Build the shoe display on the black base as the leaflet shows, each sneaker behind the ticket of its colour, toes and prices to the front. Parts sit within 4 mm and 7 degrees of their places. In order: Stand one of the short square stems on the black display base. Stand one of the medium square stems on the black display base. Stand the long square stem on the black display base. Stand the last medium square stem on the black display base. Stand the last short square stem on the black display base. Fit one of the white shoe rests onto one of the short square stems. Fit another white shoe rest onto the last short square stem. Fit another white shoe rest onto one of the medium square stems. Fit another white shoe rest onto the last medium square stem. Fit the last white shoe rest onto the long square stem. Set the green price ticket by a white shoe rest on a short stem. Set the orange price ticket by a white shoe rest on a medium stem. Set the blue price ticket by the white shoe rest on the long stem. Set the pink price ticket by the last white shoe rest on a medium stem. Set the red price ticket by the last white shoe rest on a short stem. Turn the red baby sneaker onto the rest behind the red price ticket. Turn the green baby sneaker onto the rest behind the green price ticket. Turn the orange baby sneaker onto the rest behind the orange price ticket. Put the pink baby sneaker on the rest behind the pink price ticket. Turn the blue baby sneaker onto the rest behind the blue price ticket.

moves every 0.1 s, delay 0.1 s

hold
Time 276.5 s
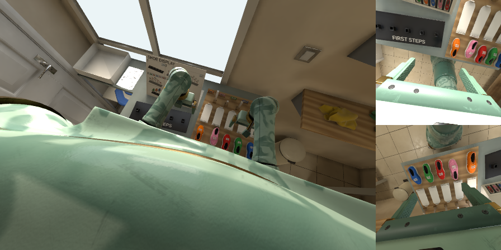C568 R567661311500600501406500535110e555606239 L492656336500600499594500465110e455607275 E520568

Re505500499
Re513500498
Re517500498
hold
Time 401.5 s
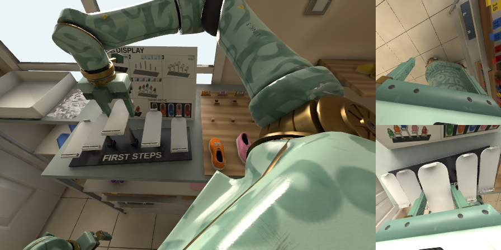C549 R448577328500600501600500506057e517515346 L420661244501600500565500576110e464615189 E450549

R500505500
R500505500
R500505499
R501506499
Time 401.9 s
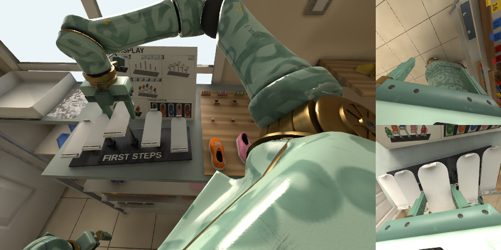C549 R448580328500600501600500506057e517516346 L420661244501600500565500576110e464615189 E450549

hold
R500501500
hold
hold
R501501500
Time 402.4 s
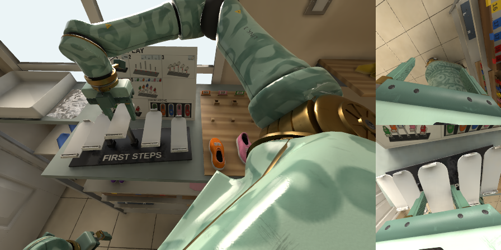C549 R448581328500600501600500506057e517517347 L420661244501600500565500576110e464615189 E450549

R501503500
R500504500
R500504499500500500515
hold
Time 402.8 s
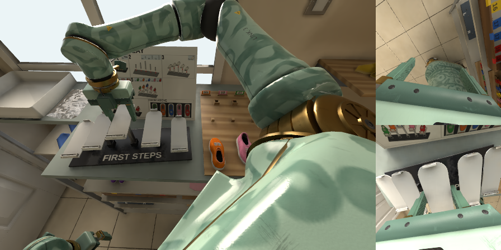C549 R448583328500600501600500506057e517518347 L420661244501600500565500576110e464615189 E450549

hold
hold
R500498500
R500491500
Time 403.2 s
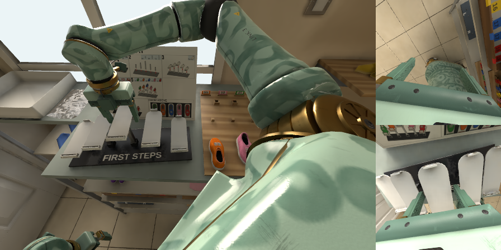C549 R448583328500600501600500506072e517518347 L420661244501600500565500576110e464615189 E450549

R502483500500500500490
R512479501
R524479503501500500500
R538487505502501500500
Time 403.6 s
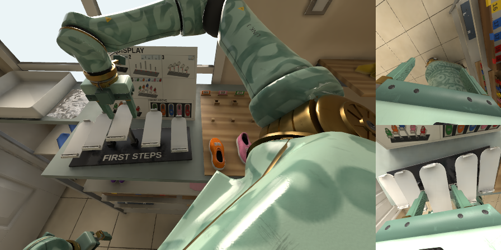C549 R448579328500600501600500506062e519515347 L420661244501600500565500576110e464615189 E450549

R548496507502501500500
R552503508502501500500e550502506
R553506508503501500500e551502502
R553508507503501499500e551508500
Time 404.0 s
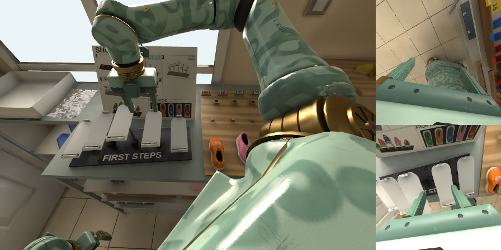C549 R465575331499600504600501505062e538514349 L420661244501600500565500576110e464614189 E450549

R553510507503501499500
R553510508503501499500
R553510508
R552510510502501499500
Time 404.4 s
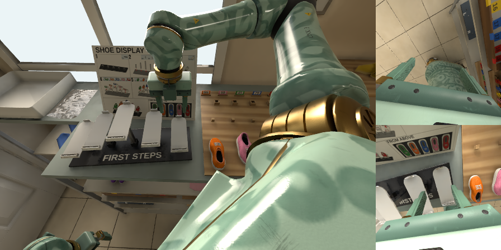C549 R491579335499600509600501503062e561520348 L420661244501600500565500576110e464615189 E450549

R551510514503501499500
R548511519
R546511525502500499500
R543511531502500499500
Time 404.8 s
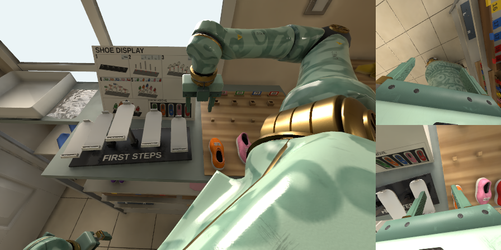C549 R512583341498599512600501502062e585535339 L419661244501600500565500576110e464615189 E450549

R540511535503501499500
R536511540503501498500e520520478
R534510542503501498500e514513483
R533510543504501499500e510509486
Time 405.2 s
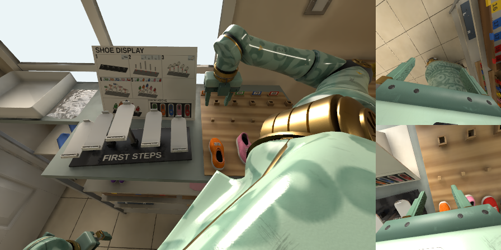C549 R527587353498599514600501502062e598547327 L419661244501600500565500576110e464615189 E450549

R533510543504501499500e508506489
R533510543504502499500e506503492
R534510543504502499500e505499494
R535510542504501500500
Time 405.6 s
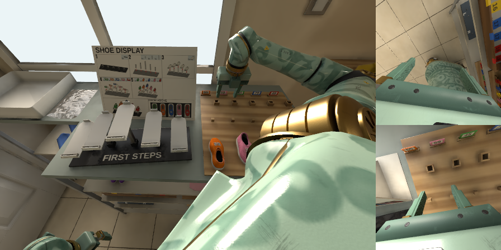C549 R543592374500598518600500500062e601550322 L419661244501600500565500576110e464615189 E450549

R535510541504501500500
R535510541504501499500
R535510540504501499500e497503503
R532510535504501499500
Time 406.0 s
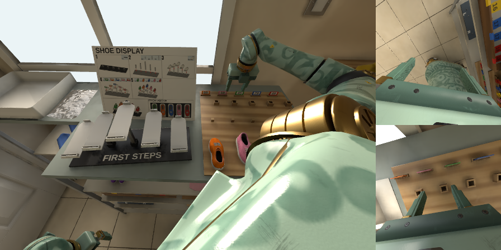C549 R557597391500597523600501498062e602549322 L419661244501600500565500576110e464615189 E450549

R527510529504501499500
R517511518
R508511508
R503506503
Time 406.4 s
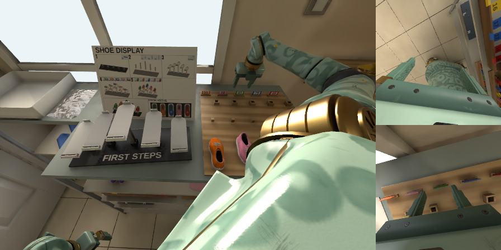C549 R568601403500597526600500497062e600549324 L419661244501600500565500576110e464615189 E450549

hold
hold
hold
hold
R500505500
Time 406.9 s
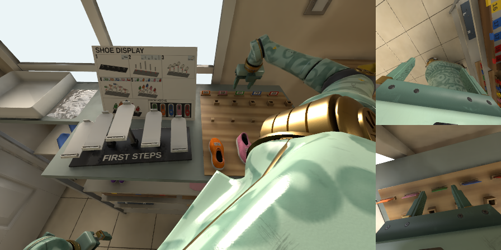C549 R569603404501596527600500497062e600549324 L419661244501600500565500576110e464615189 E450549

R500510500
R501516500
R501519499e500499500
R501515499e501497499
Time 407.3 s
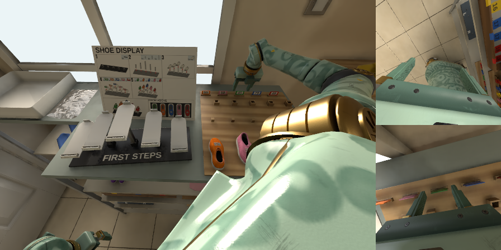C549 R569607404501596527600500497062e600550324 L419661244501600500565500576110e464615189 E450549

R500509499e500496501
R500504500
R500501500
hold
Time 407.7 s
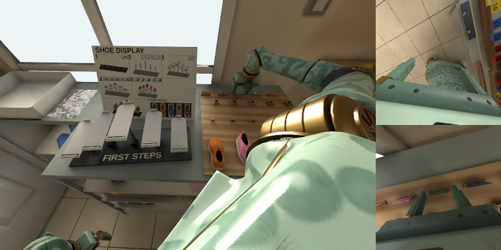C549 R569612404501596527600500497062e600549325 L419661244501600500565500576110e464615189 E450549

R500499500501500500460
R500499500501500500460
R500499499500500500460
R500500499500500500490
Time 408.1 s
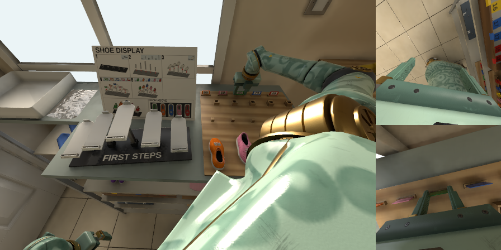C549 R569612404501596528600500497043e600549324 L419661244501600500565500576110e464615189 E450549

R500500500500500500490
R500499500500500500490
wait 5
R500491499
R499482498
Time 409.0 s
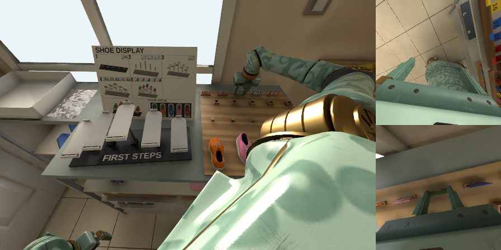C549 R569612404501596527600500497043e600549324 L419661244501600500565500576110e464615189 E450549

R490476489500500501500
R480475479
R472479470e506502492
R466484465499499501500e505502493
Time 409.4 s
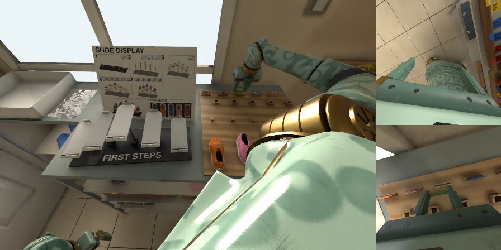C549 R565603400500596528600501497043e602548322 L419661244501600500565500576110e464615189 E450549

R462486462e503501496
R462487461499499501500e502499498
R463488460499499501500e499500501
R463487461500499502500
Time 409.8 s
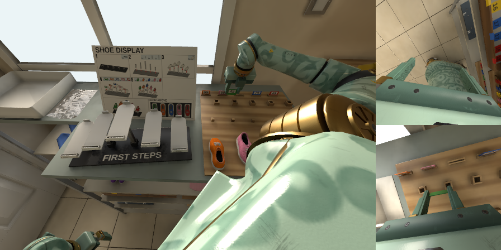C549 R549596384499596528600501498043e603548320 L420661244501600500565500576110e464615189 E450549

R463487462
R462487461499499501500
R461487462e486492519
R460487463499499501500
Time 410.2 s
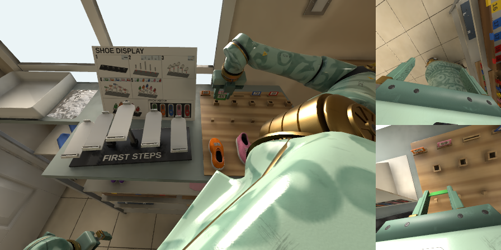C549 R533591368497596529600503499043e601546323 L419661244501600500565500576110e464615189 E450549

R459486466500499501500
R457487467500499501500
R455487470
R453487472499499501500
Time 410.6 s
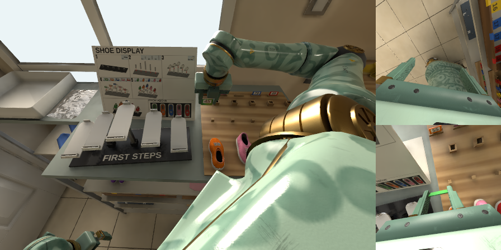C549 R518586355496595530600504500043e590539335 L419661244500600500565500576110e464615189 E450549

R452487475
R451486476e443467522
R450486478500499501500
R450486480500499502500
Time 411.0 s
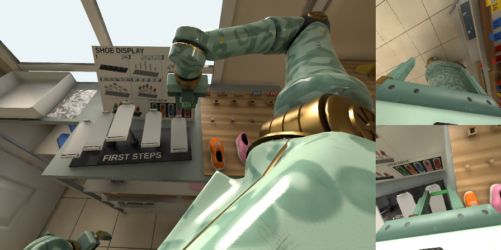C549 R498581344496596529600504501043e568525347 L419661244500600500565500576110e464615189 E450549

R450487480
R450487479500499502500
R450488478
R450489478500499502500
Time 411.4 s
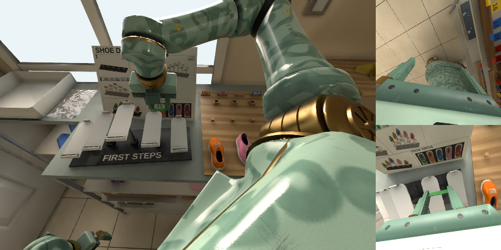C549 R475574334494595530600506502043e542517350 L419661244500600500565500576110e464615189 E450549

R449491478
R449494478500499502500
R449498477
R450500477500498502500
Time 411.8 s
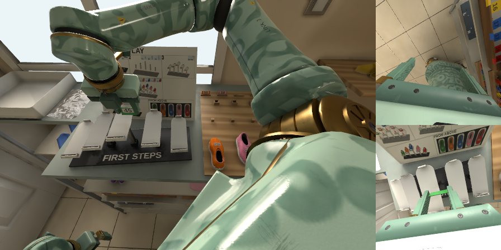C549 R453570325492595530600507503043e519513346 L419661244500600500565500576110e464615189 E450549

R450502477
R450505477
R451511477501499502500
R452516477
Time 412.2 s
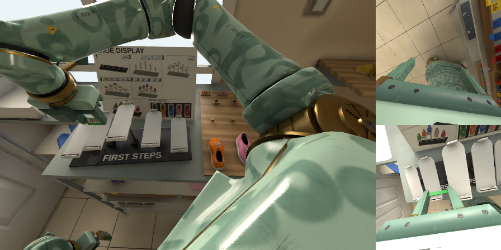C549 R434571317491595529600508505043e498514337 L419661244500600500565500576110e464615189 E450549

R454521478501499502500
R457526480
R466530484500499502500
R475530488
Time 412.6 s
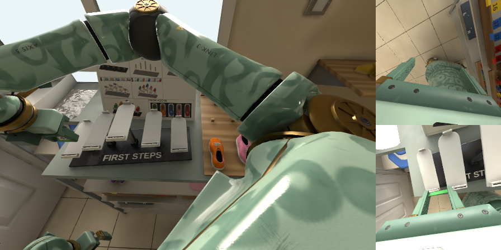C549 R412580306490595530599509506043e481521323 L419661244501600500565500576110e464615189 E450549

R486524493
R494516497
R498508499
hold
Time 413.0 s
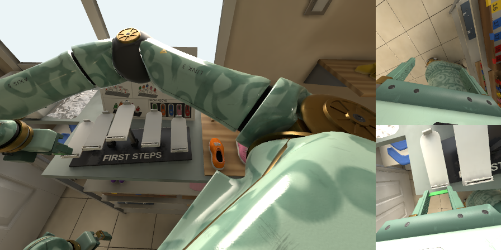C549 R405591303488595530599510506043e476528318 L420661244501600500565500576110e464615189 E450549

hold
hold
hold
R501503504500500502500
R501505508500500504500
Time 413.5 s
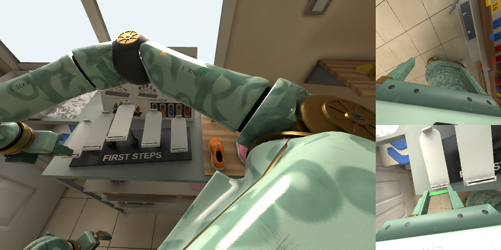C549 R405592303488595530599510506043e476529318 L419661244501600500565500576110e464615189 E450549

R501506506
R501505502
R501505499
R501504499
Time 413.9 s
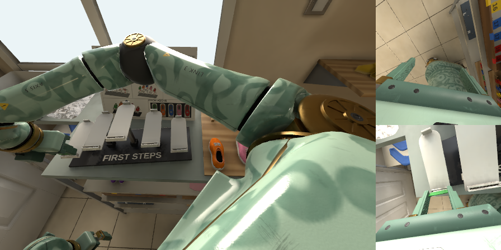C549 R405594305485594530599514506043e477531320 L419661244501600500565500576110e464615189 E450549

R502503500
R502501501500500499500
R501502501500500494500
R499503501501500490500
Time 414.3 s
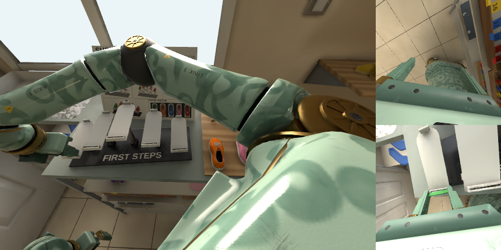C549 R405596305485594530599513506043e477532321 L419661244501600500565500576110e464615189 E450549

R498503500501500491500
R498501500500501495500
R500500501500500498500
R500500501
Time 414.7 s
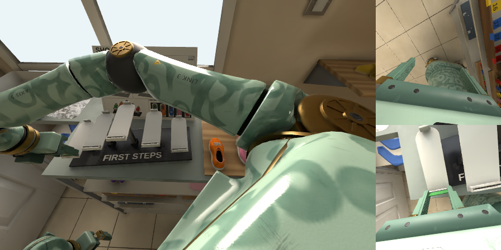C549 R405597306497595530600501506043e473532314 L420661244501600500565500576110e464615189 E450549

R500500500
hold
hold
hold
R500500500500500500515
